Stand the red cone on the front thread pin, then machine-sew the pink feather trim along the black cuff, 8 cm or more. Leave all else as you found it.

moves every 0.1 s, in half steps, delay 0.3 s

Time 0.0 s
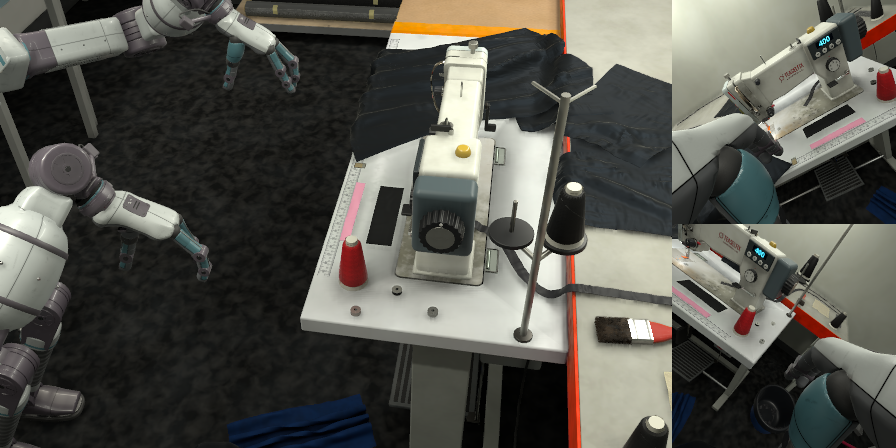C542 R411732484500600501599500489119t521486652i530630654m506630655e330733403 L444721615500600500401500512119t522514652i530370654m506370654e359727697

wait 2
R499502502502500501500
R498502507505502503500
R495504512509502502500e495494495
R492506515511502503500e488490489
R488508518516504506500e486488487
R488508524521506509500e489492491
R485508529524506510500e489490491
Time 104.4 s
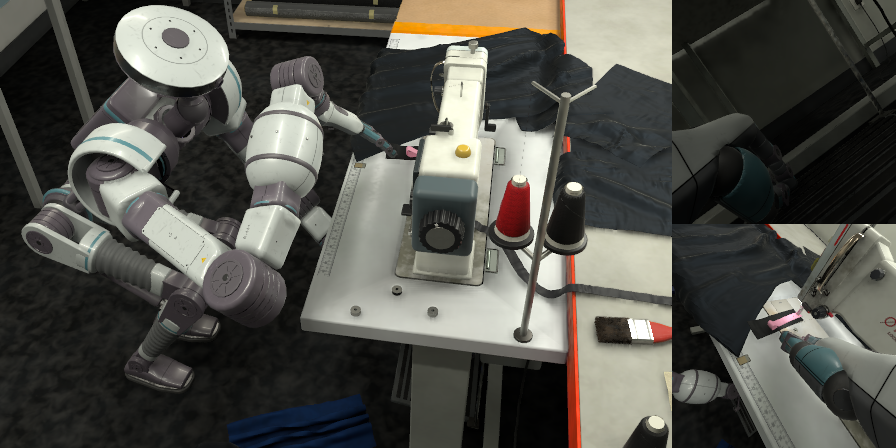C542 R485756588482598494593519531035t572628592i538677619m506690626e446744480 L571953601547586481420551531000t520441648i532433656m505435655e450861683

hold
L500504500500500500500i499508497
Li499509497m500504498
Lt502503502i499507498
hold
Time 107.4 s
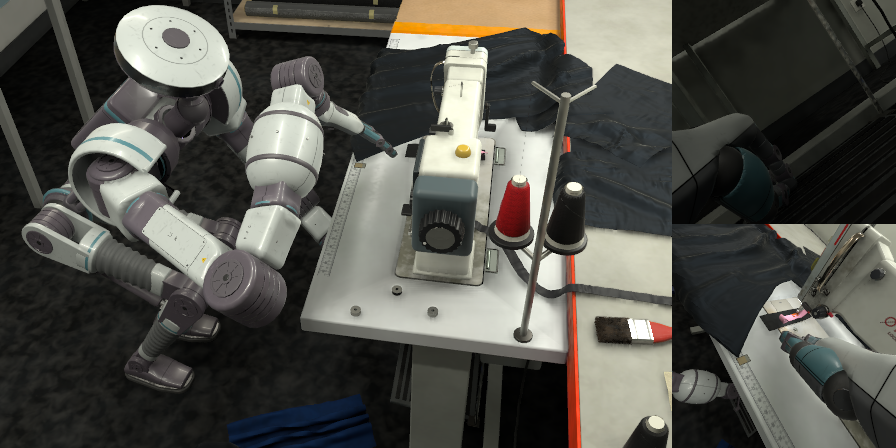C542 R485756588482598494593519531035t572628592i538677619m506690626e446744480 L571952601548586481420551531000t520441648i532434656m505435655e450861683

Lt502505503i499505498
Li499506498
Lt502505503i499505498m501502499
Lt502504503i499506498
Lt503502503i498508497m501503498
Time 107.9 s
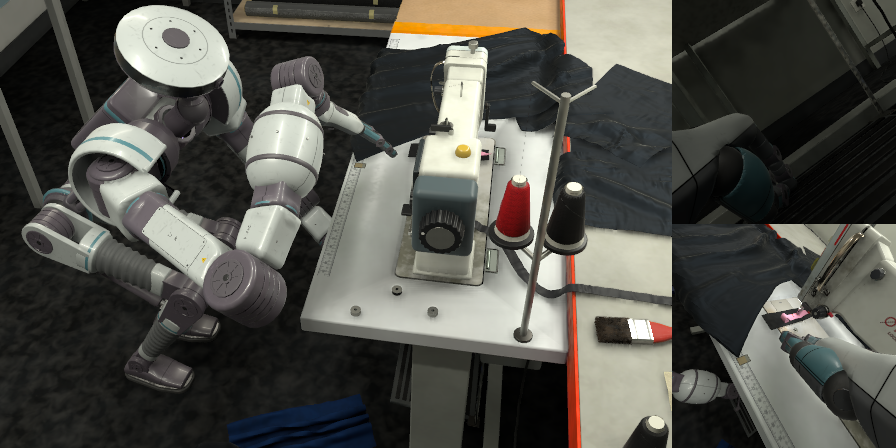C542 R485756588482598494593519531035t572628592i538677619m506690626e446744480 L571952601548586481420552531000t519441648i531434656m505436655e450861683

L498508501
L498500501t503502502i498509496
L499488503i499510496
L501478502t503502501
L501470502
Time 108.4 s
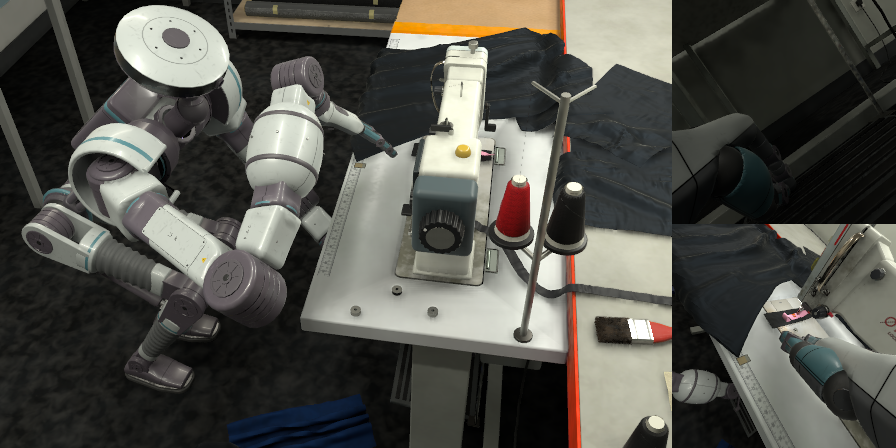C542 R485757588482598494593519531035t572628592i538677619m506690626e446744480 L571952601548586481420551531000t519440649i530432656m506435655e449861683

L503468501t502508502i500505498m500502499
L500474500
L500484500i500504499
L500492500t501507502
Li500503499
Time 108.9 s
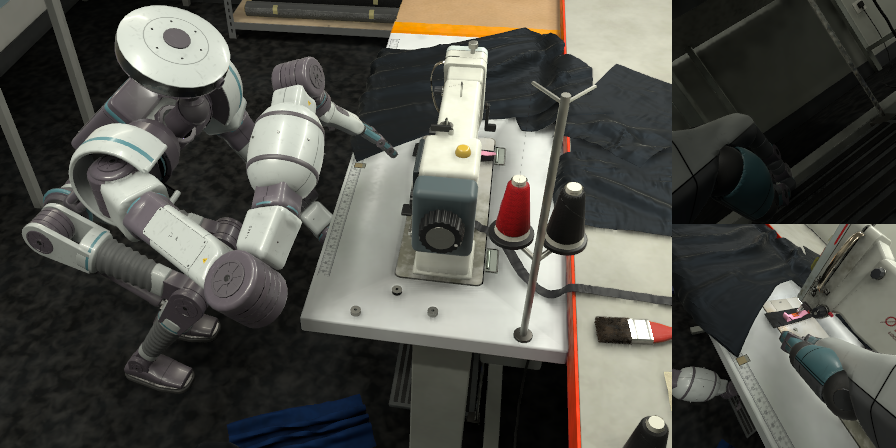C542 R485757588482598494593519531035t572628592i538677619m506690626e446744480 L571946601547586481420551531000t519442649i530433655m506435655e448861688

L500500500i500502499m499500500
Lm499500500
Lm500500499
Lm501500500
L498498501t501502500
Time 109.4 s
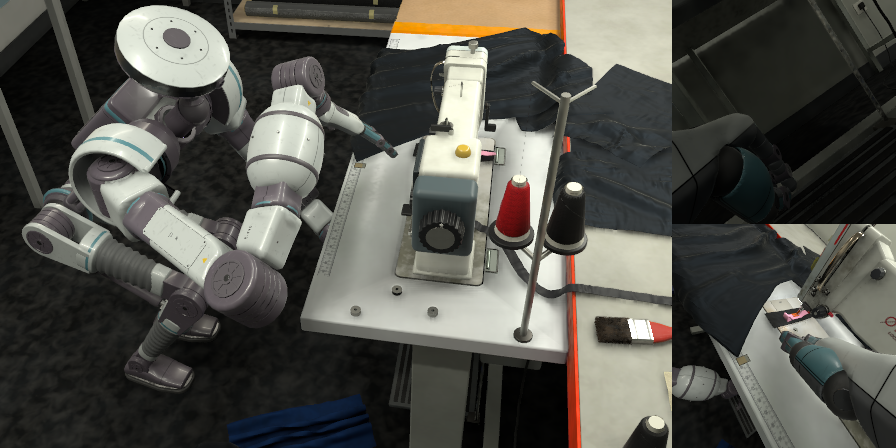C542 R485757588482598494593519531035t572628592i538677619m506690626e446744480 L571943601547586481420551531000t520446650i531434655m505436655e449860690

L490492503t500509501i501492501m500492501
L478482506t500521502i501481502m500482501
L459468511t500527501i499476501m500477500
L442458517t501521501i499482500
L428450521500504500500i499487499m500486500
L422446526501506502500
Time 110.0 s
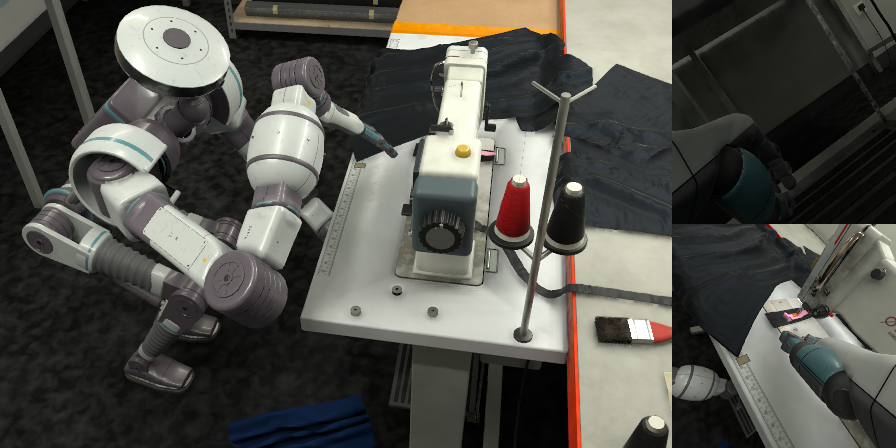C542 R485757588482598494593519531035t572628592i538677619m506690626e446744480 L569942601547586481420551531009t520458652i532428656m505428655e448860693

L422444531501508502500t500501500
L422446531501508502500t501499500i499500499m500499499
L424450532500508500500
L429454528500508500500
L446466522
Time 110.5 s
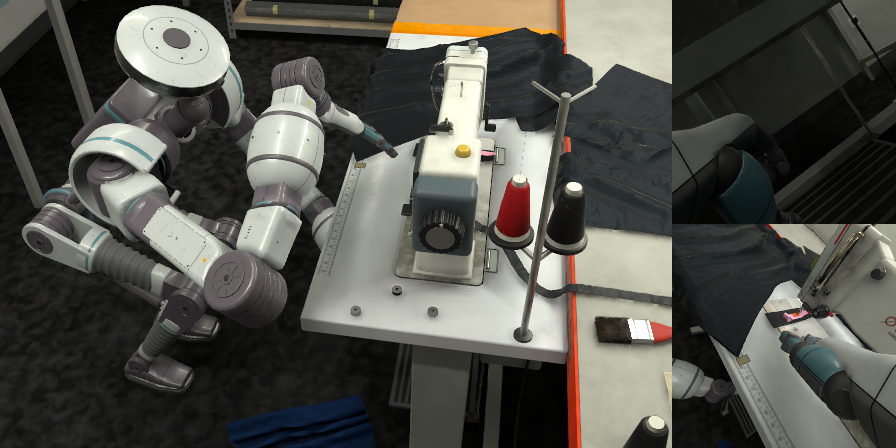C542 R485757588482598494593519531035t572628592i538677619m506690626e446744480 L550929607546587480420550534052t521478653i531406655m505407655e441856715

L468476513499504503500
L487490506
hold
L500502500500500500500
hold
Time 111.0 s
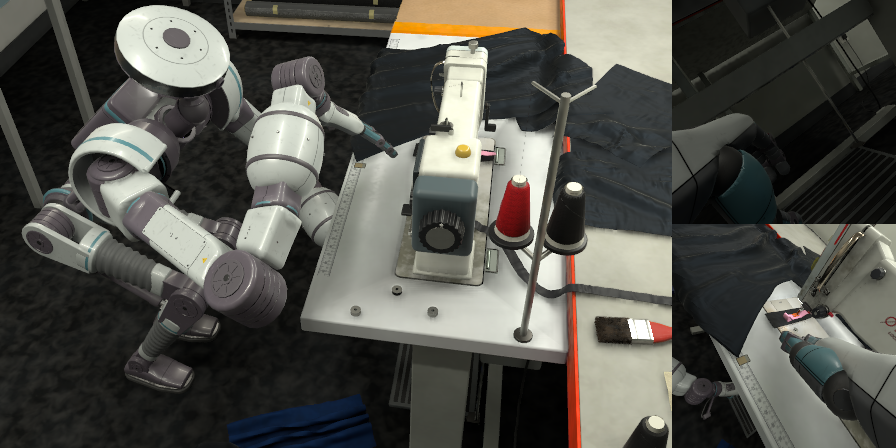C542 R485757588482598494593519531035t572628592i538677619m506690626e446744480 L535919613545587478422550538050t521477653i530407654m505407654e436850732

hold
hold
hold
hold
hold
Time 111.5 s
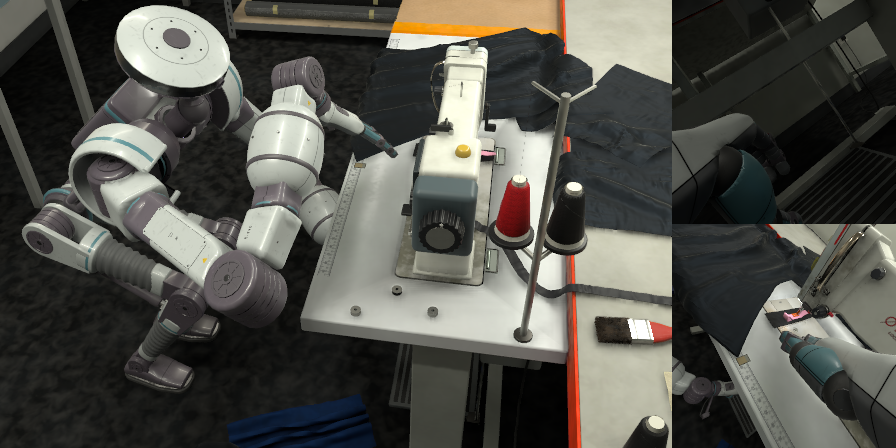C542 R485757588482598494593519531035t572628592i538677619m506690626e446744480 L534918614544587478422549539050t521477653i530407654m505407654e436850733

hold
hold
hold
hold
hold
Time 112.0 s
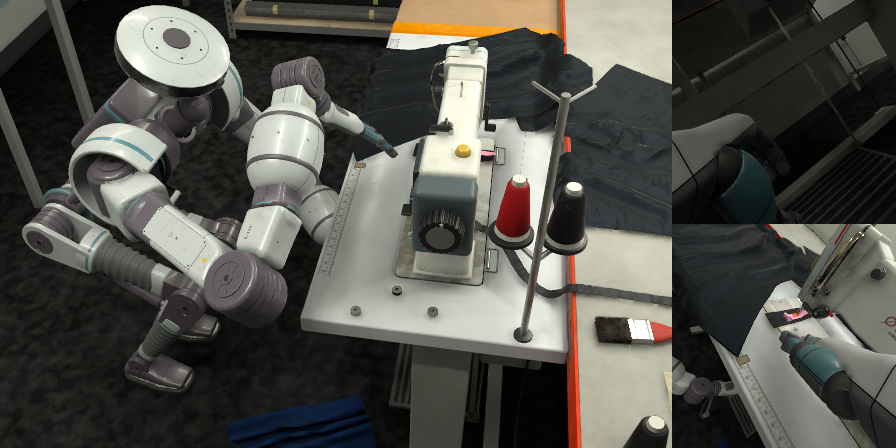C542 R485757588482598494593519531035t572628592i538677619m506690626e446744480 L534918614544587478422549539050t521477653i530407654m505407654e436850733

done
